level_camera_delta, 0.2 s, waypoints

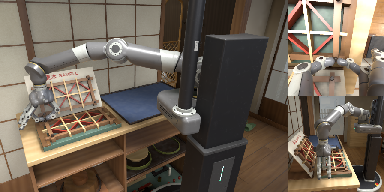R -505 570 941, -3 100 -2, -83 -3 -56, 6, tips 0 -16 158, 30 110 168, 0 13 161, -30 110 168. Base. Camera 1432, 1 41 91, 100 -3 0

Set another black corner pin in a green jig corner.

R500504500501499500494t500505497i500500500m500492496r500500500 B500500500
